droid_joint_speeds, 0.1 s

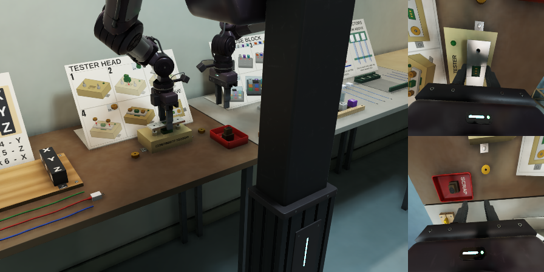R joints 30 35 -49 78 -74 -43 18, 446 -214 117, 0 0 -100, 100 0 0, 38. L joints 41 1 -60 43 -60 -48 14, 481 2 77, 0 0 -100, -100 0 0, 41. Torso joints 944. Base. Camera -576 530 602, 75 -49 -44, -55 -84 -1

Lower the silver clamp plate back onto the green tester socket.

[0.00, 0.00, 0.00, 0.00, 0.00, 0.00, 0.00, 0.66, 0.00, -0.03, -0.03, -0.09, 0.09, 0.05, -0.07, 0.72, 0.000, 0.000, 0.000, 0.00]
